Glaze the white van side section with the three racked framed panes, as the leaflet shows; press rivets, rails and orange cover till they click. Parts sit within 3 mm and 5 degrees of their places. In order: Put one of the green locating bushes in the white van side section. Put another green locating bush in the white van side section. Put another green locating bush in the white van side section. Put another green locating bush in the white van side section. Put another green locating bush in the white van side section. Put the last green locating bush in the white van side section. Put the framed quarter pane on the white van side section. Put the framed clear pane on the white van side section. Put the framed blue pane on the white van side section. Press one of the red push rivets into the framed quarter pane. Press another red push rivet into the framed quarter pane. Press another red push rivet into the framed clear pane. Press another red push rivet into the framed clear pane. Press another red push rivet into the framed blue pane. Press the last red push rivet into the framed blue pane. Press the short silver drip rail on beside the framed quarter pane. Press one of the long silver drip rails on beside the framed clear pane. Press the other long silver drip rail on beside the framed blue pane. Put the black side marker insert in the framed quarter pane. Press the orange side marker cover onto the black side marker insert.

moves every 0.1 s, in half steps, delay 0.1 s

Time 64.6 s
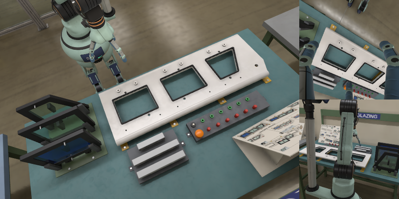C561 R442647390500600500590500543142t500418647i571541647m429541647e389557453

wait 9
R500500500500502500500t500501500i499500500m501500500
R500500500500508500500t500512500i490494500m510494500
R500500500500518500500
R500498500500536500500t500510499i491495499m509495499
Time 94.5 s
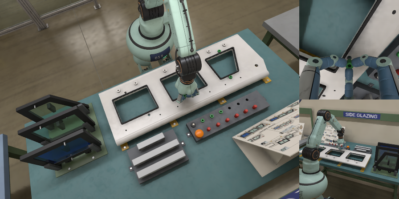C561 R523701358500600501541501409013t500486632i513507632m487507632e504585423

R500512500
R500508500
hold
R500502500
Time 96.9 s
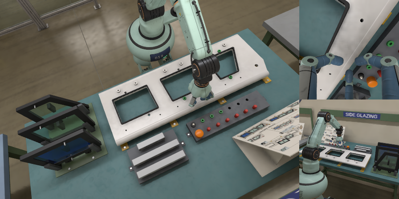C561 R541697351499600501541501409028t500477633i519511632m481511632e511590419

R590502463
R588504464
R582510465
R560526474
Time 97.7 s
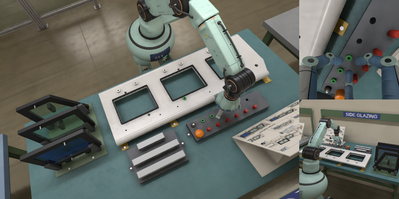C561 R565708341499600501541501409029t500477633i519511632m480511632e525609408

R500534500
R498520500
hold
hold
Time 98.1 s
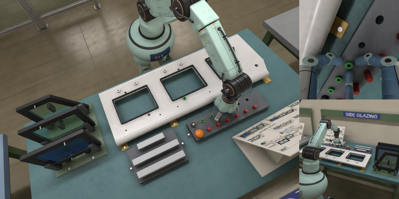C561 R565712341500600501541501409029t500478633i519511632m480511632e525610407

R500502500t500505500i496498500m504498500
hold
Ri496498500
Rt500503500i496498500m504498500
Rt500503500i496498500m504498500
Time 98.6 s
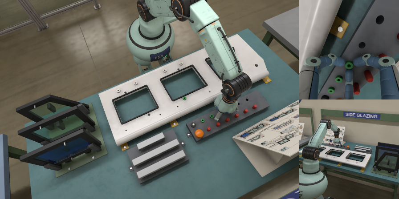C561 R565712341500600501541501409020t500483632i515509632m484509632e525610407

Rt500503500i496498500
Rt500504500i496497500m504498500
Rt500500499i499499499m502499499
Rt500502498i496497497m504497497
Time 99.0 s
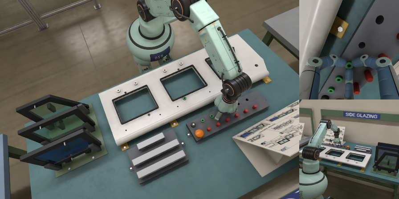C561 R565712341500600500541500409014t500485633i512508633m487508633e525610407

R500500500t500503497i495497495m506497495
R500488500i495497496m505497496
R500472500
R500456500
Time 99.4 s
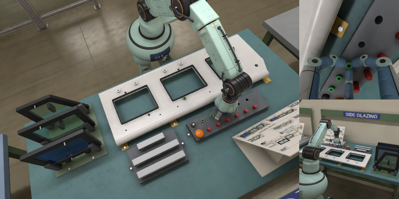C561 R565710341500600501541501409013t500485632i512507631m487507631e525609408

R497446503
R481444525
R464454549
R450470569
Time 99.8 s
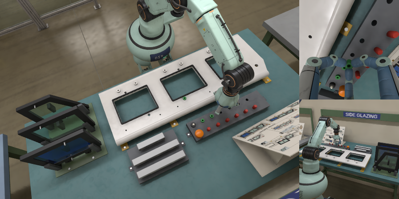C561 R561699346500600500541500409013t500485632i512507631m487507631e521599414

R442488581
R439498583
R439498583
R439498583
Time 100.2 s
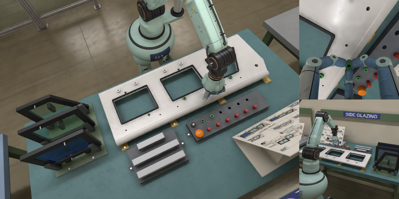C561 R548697364500600500541500409013t500485632i512507631m487507631e512585426

R439498583
R439498583
R439498583
R439498583
